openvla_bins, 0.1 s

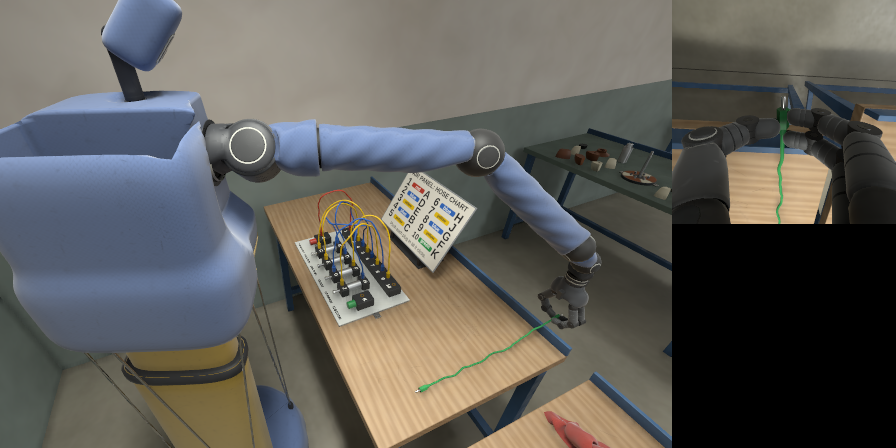R 759 330 1162, 2 83 56, 39 51 -77, 5, tips 0 -16 158, 15 12 159, -15 10 160. Base. Camera 1847, -2 -82 -57

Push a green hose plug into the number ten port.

128 129 129 128 128 128 0 128 128 128 128 128 128 128 128 128 128 128 128
